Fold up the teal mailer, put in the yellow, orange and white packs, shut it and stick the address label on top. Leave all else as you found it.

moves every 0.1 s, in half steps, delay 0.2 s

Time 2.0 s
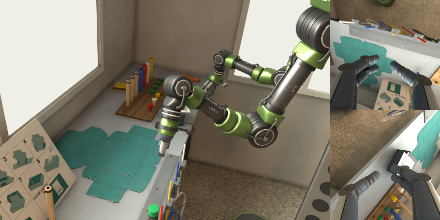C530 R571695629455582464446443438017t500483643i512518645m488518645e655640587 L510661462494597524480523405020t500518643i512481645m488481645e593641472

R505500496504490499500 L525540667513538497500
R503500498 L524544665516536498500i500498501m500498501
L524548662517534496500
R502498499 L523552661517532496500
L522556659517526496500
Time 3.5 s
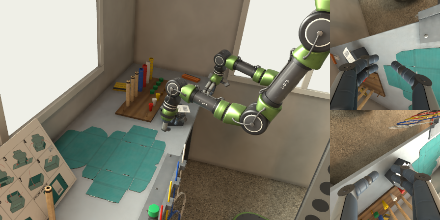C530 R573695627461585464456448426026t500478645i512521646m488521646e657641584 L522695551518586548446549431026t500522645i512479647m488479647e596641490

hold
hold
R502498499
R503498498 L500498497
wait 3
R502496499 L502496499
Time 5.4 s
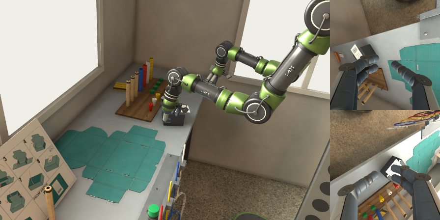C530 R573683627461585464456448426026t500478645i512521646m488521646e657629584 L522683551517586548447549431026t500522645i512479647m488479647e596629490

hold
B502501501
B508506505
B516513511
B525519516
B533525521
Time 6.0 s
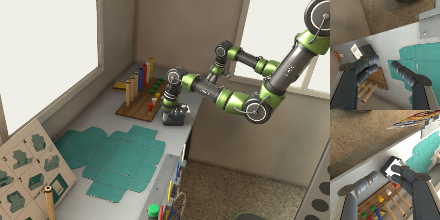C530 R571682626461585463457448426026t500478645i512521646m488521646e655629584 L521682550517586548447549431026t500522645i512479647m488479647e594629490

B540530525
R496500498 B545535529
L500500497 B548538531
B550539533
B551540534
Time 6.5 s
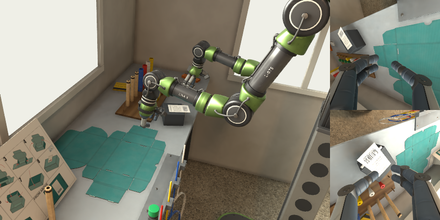C530 R537683616465585460463448423026t500478645i512521646m488521646e625629581 L494683535513586549453549427026t500522645i512479647m488479647e572629482

B551540534
B549539532
B546536530
B542533527
B536528524
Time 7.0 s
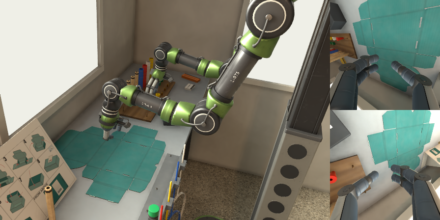C530 R486683592471585456474449418026t500478645i512521646m488521646e575629569 L454683506506586551463549421026t500522645i512479647m488479647e537629463

B529522519
B521516514
B513510509
hold
hold
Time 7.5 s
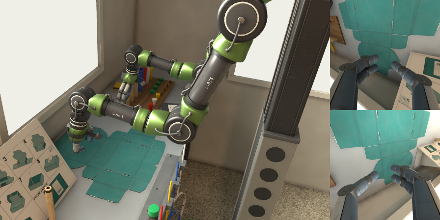C530 R460683576474585454480449416026t500478645i512521646m488521646e554629561 L434683488502586551470550419026t500522645i512479647m488479647e523629453

R505502503 L505500503 B500500500
R504524502 L504524502
R503556500503498500500 L502556499
R504596502 L504596499
R511626504503498500500 L510626500
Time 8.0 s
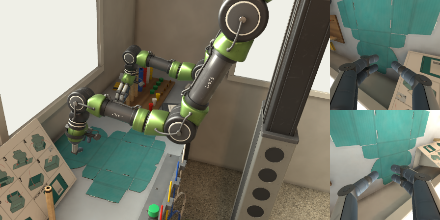C530 R460683576474585454481448417026t500478645i512521646m488521646e553629561 L435683488502586551470549418026t500522645i512479647m488479647e522629453

R517644505504498502500 L517644502
R517644505 L518642503
R513612500 L514610504
R506574498 L508574504
R502544496 L502544503
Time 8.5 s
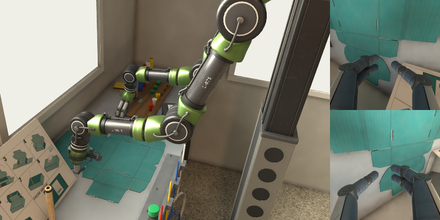C530 R461710577475586455482450415026t500478645i512521646m488521646e551628561 L436709488503586551470550419026t500522645i512479647m488479647e520628453

R501528494 L504528502
R502514496 L503514500
L503506500
Lt500502501
Rt500497501
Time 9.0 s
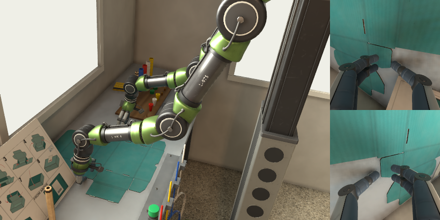C530 R461721577474586455483451415024t500480645i512521646m488521646e547627562 L436720489502586551470549418025t500521645i512479647m488479647e517627455

Lt500503501
Rt500496502 Lt500504501
R501502492t500495502 L505500506t500505502
R499500486 L506498513
R495498478t500494502 L507498522t500505502
R494498474 L508498527t500505501
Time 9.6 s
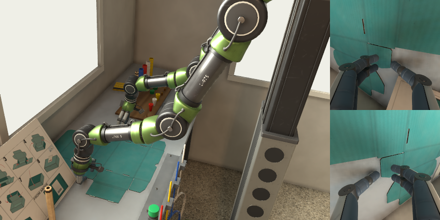C530 R461720576474586456483451415024t500479645i512521646m488521646e547627562 L437720490502586551470549418026t500521645i512479647m488479647e516627455

R496496475t500495502 L509494524
R498488481 L508488514t500504501
R502484486 L507482509
R501478489 L506476508t500499500
R500472490t500503499 L505472509t500496500
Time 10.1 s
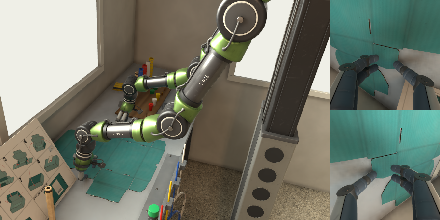C530 R460719572474586456482451415032t500472647i512521646m488521646e548627561 L438719493502586551470549418033t500528647i512479647m488479647e518627456

R498468488498498501500t500506498 L506468511t500494499
R499466483t500508498 L507466515t500492499
R498462478t500510498 L509462521t500489498
R493462469t500512497 L511460530t500488497
R492464461t500514497 L513464538t500486497
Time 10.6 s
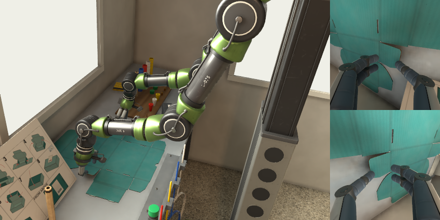C530 R460713571474586456483451414035t500469647i512521646m488521646e550628560 L438713495501586550470548418035t500531647i512479647m488479647e520628455

R489472450t500516496 L516472549t500485496
R485482440t500516497 L519484559t500486497
R485496433t500513498 L521496565506502498500t500489498
R486508432492500499500 L523506564508502497500
R490512436488498502500t500496503 L525510560511502494500t500505503
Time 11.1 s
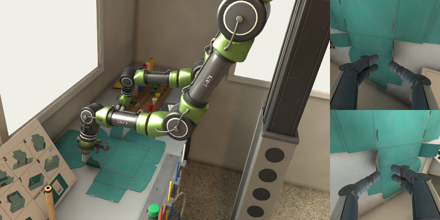C530 R457705562474586457483452414014t500489641i512521646m488521646e551628557 L440705504501586550469548418015t500511641i512479647m488479647e522628458

R491514438484498502500t500490504 L523512558516502495500t500510505
R494520444478498505500t500487505 L522518554521504494500t500513505
R491526451475496507500t500486504 L519528546525504493500t500515505
R490534462473496508500t500490503 L516538536525504493500t500516504
R493542472475496507500t500492502 L510544525525502493500t500512503
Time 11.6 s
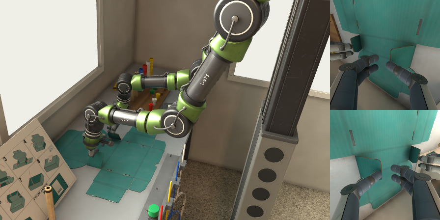C530 R454709549473580446486441420022t500481645i512521646m488521646e548628555 L444708517505580560470558425021t500516644i512479647m488479647e521628460

R496546483479498506500 L507546515523502494500t500508502
R501544492484498505500 L503546508519502495500t500505501
R503524498 L503526500509502498500t500502500
R503488500504500499500t500499500 L504490499494500502500t500502500
R505460503516502495500 L505460496481498505500
